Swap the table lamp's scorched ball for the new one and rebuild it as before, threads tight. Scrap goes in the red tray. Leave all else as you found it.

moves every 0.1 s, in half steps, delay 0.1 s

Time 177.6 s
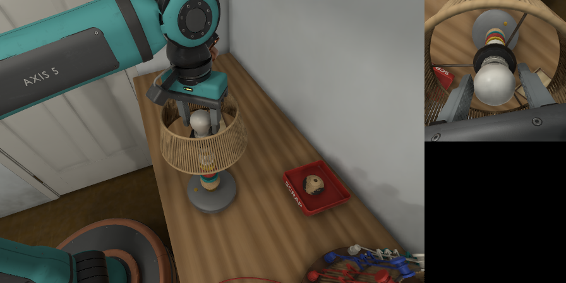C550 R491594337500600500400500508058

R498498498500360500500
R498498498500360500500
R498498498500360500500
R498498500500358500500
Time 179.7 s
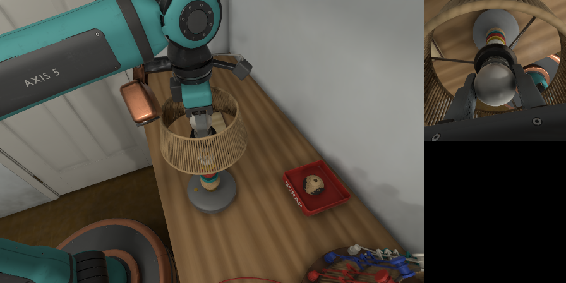C550 R491594337500600501495501400045

R496500499498638500500
R496500499498642500500
R496500501500642500500
R496500501500642502500
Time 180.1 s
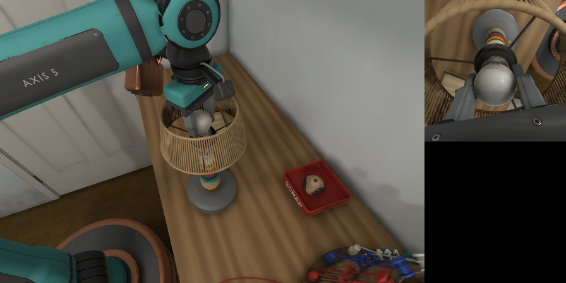C550 R491594337501600500423501436045

R496500501500642502500
R496500501500642502500
R496500501500642502500
R496500501500642502500
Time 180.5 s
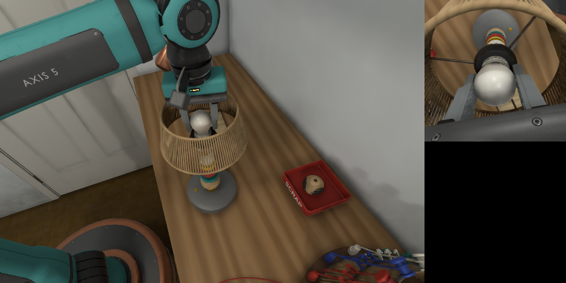C550 R491594337501600500403501524045

R496500501500642502500
R496500501500640500500
R498500500500640500500
R498500500500642500500
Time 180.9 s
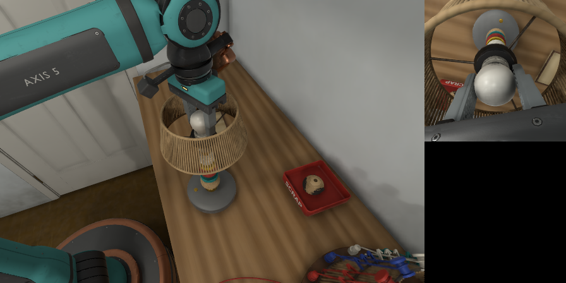C550 R491594337500600499453501588045

R498500500502642500500
R498500500500642500500
R498500500500640500500
R498500500500640500500
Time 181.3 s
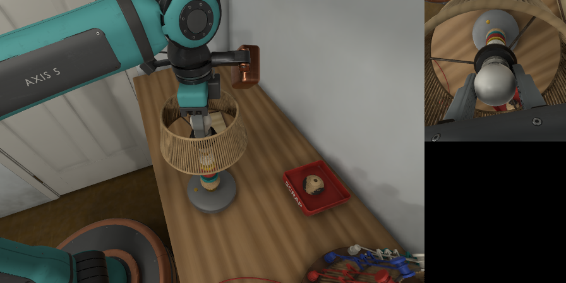C550 R491594337500600500534501594045

R498500500500640500500
R498500500500642500500
R498500500500642500500
R498500500500642500500
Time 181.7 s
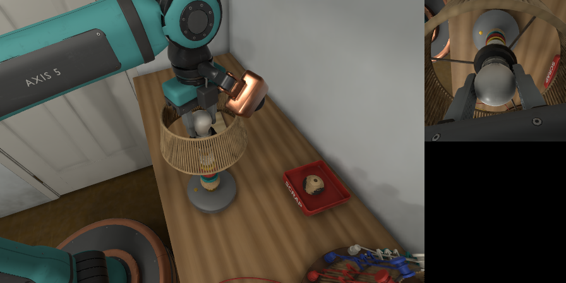C550 R491594337500600500588500547045

R498500500500640500500
R498500498500640500500
R498500498498640500500
R498500498498642500500
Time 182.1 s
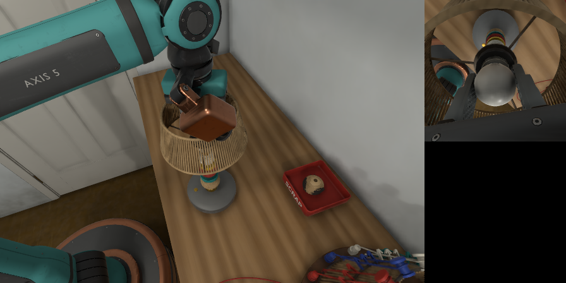C550 R491594337500600501594500466045

R496500499500620502500
R496500499500576500500
hold
hold
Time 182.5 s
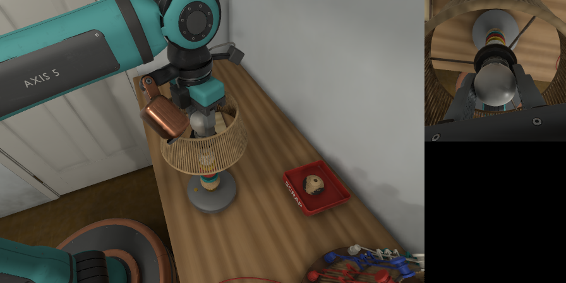C550 R491594337500600500563500423045

hold
hold
R498498498500500500500
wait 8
R498498498500500500512
hold
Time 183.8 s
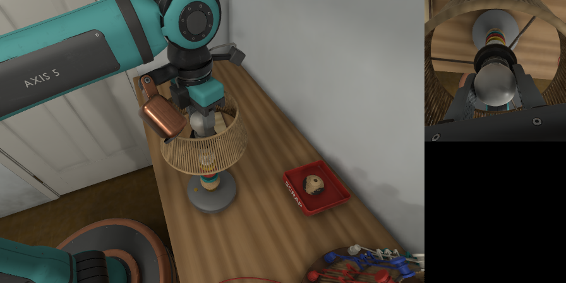C550 R491594337500600500562500422046

hold
hold
R498498500500476500500
R498498500500432500500
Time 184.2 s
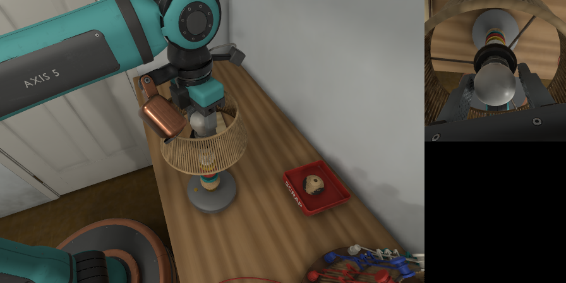C550 R491594337500600500565500424057

R496498501500394500500
R496498499500374500500
R496496499500366500500
R498496498500364500500
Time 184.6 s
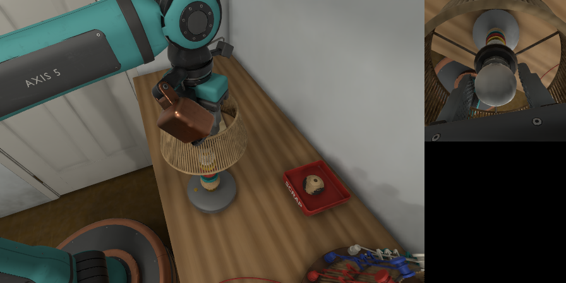C550 R491594337499600500596501471057

R498498498500364500500
R498498500502366498500
R498498500502366498500
R498498498502364500500
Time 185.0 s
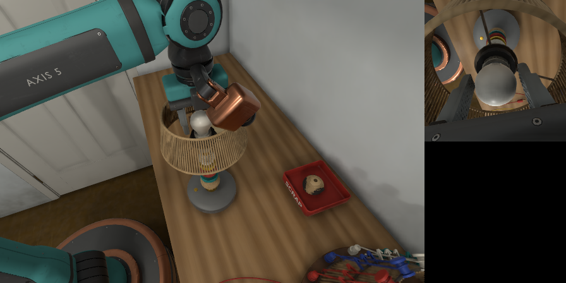C550 R491594337499600500587501549057

R498498498500364500500
R500498498500364500500
R498498498502364500500
R498498498502364500500
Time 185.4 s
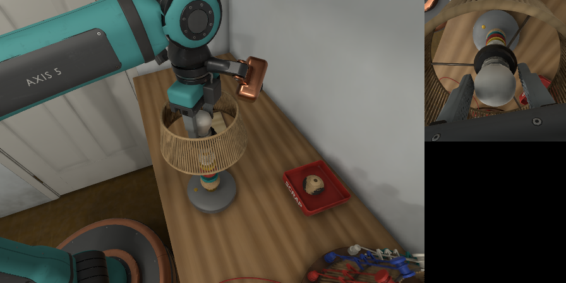C550 R491594337499600499515501599057

R498498498502366500500
R498498498502366498500
R498498498502366500500
R498498498500364500500
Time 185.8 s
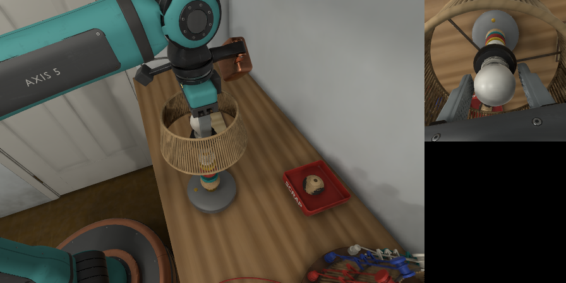C550 R491594337500600500448500586057

R498498500500364500500
R498498500500364500500
R498498498500364500500
R498498498500366500500
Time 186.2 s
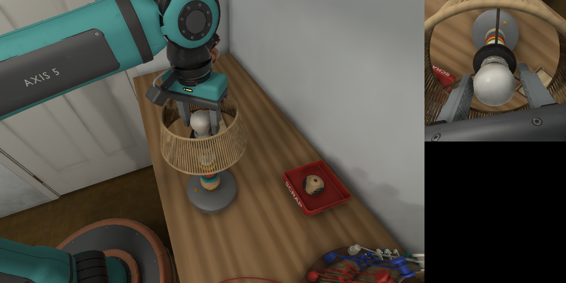C550 R491594337500600500401501512057

R500498498500390500500
R500496500500432500500
hold
R498498500
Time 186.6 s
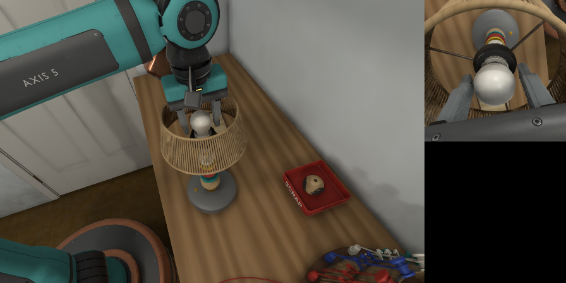C550 R491594337501600500407501463057

hold
hold
R498498498500500500482
hold
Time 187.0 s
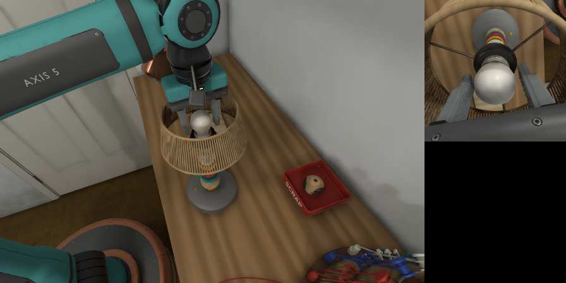C550 R491594337501600500407500463046

hold
hold
R498498498500524500500
R498498498500564500500
R498498498500602500500
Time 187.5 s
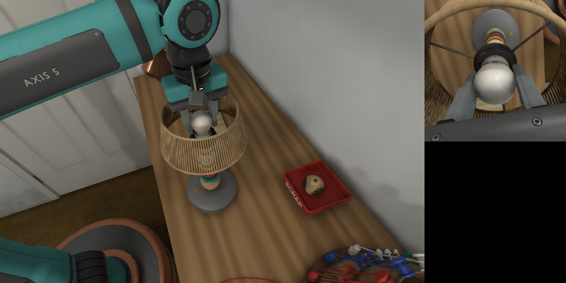C550 R491594337500600500405500469045

R498500498500624500500
R497500496500630500500
R495500497500632500500
R496500499500630500500
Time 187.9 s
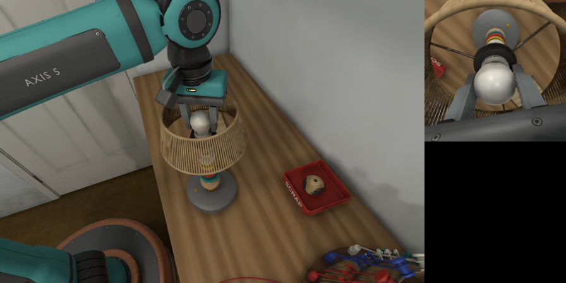C550 R491594337500600500408500539045

R496500499500630500500
R496500499500630500500
R496500499500632500500
R496500499500632500500
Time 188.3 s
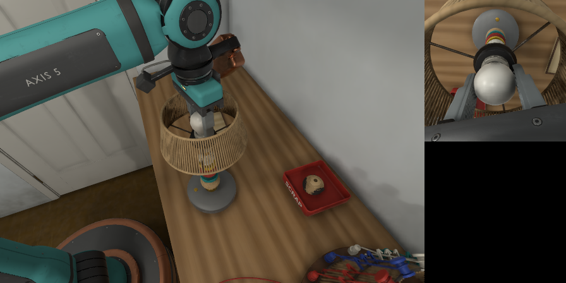C550 R491594337500600499462501592045

R496500499500632500500
R496500499500632500500
R496500499500632500500
R496500499500632500500
